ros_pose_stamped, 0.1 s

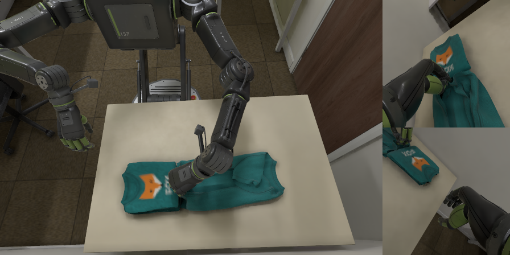R 495 -135 115, 0 1 -100, 98 20 0, 40, tips 15 19 125, 21 74 125, 4 74 126, -13 75 122, -28 76 109. L 621 187 53, 0 1 -100, -29 96 1, 0, tips 13 -53 118, 21 -53 124, 4 -56 125, -12 -50 122, -27 -52 109. Base. Camera 775 250 780, -43 -5 -90, -3 100 -4
right_pose: {position: {x: 0.4952, y: -0.1351, z: 0.1155}, orientation: {x: -0.631, y: -0.776, z: -0.004, w: 0.001}}
right_gripper: {position: 0.0400}
right_thumb: {thumb_x: 0.0147, thumb_y: 0.0193, thumb_z: 0.1247}
right_index: {index_x: 0.0211, index_y: 0.0744, index_z: 0.1255}
right_middle: {middle_x: 0.0038, middle_y: 0.0741, middle_z: 0.1256}
right_ring: {ring_x: -0.0126, ring_y: 0.0748, ring_z: 0.1217}
right_little: {little_x: -0.0280, little_y: 0.0764, little_z: 0.1091}
left_pose: {position: {x: 0.6206, y: 0.1868, z: 0.0533}, orientation: {x: -0.147, y: 0.989, z: 0.006, w: 0.002}}
left_gripper: {position: 0.0000}
left_thumb: {thumb_x: 0.0128, thumb_y: -0.0533, thumb_z: 0.1184}
left_index: {index_x: 0.0214, index_y: -0.0529, index_z: 0.1241}
left_middle: {middle_x: 0.0039, middle_y: -0.0559, middle_z: 0.1253}
left_ring: {ring_x: -0.0124, ring_y: -0.0503, ring_z: 0.1221}
left_little: {little_x: -0.0273, little_y: -0.0517, little_z: 0.1095}
base: {forward: 0.0000, left: 0.0000, turn_left: 0.000}

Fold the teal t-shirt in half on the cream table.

right_pose: {position: {x: 0.4953, y: -0.1349, z: 0.1155}, orientation: {x: -0.631, y: -0.776, z: -0.004, w: 0.001}}
right_gripper: {position: 0.0402}
right_thumb: {thumb_x: 0.0148, thumb_y: 0.0190, thumb_z: 0.1247}
right_index: {index_x: 0.0210, index_y: 0.0745, index_z: 0.1255}
right_middle: {middle_x: 0.0038, middle_y: 0.0735, middle_z: 0.1255}
right_ring: {ring_x: -0.0126, ring_y: 0.0752, ring_z: 0.1216}
right_little: {little_x: -0.0280, little_y: 0.0759, little_z: 0.1091}
left_pose: {position: {x: 0.6227, y: 0.1727, z: 0.0546}, orientation: {x: -0.147, y: 0.989, z: 0.006, w: 0.003}}
left_thumb: {thumb_x: 0.0206, thumb_y: -0.0783, thumb_z: 0.1011}
left_index: {index_x: 0.0195, index_y: -0.0334, index_z: 0.1141}
left_middle: {middle_x: 0.0049, middle_y: -0.0431, middle_z: 0.1188}
left_ring: {ring_x: -0.0124, ring_y: -0.0502, ring_z: 0.1221}
left_little: {little_x: -0.0272, little_y: -0.0517, little_z: 0.1095}
base: {forward: 0.0000, left: 0.0001, turn_left: 0.000}
